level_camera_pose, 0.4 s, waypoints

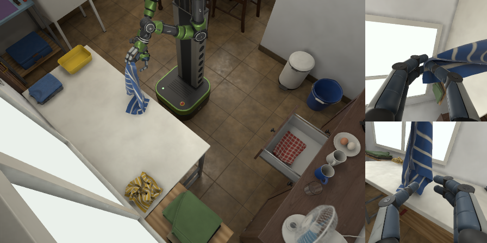R -366 1442 1092, -29 -3 -96, -91 -30 29, 29, tips 0 -23 146, 12 23 147, -12 23 147. L -354 1167 932, -59 24 -77, 15 97 19, 0, tips 0 6 146, 12 -4 148, -12 -1 146. Base. Camera 1827, -3 91 42, 100 3 0
R408861523471497404409470529029t500500500i500500500m500500500 L412792483441524423515597519000t500500500i500500500m500500500 B500500500

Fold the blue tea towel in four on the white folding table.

R410860513480492402407470522029 L411792483t500472483i500524486m500520489
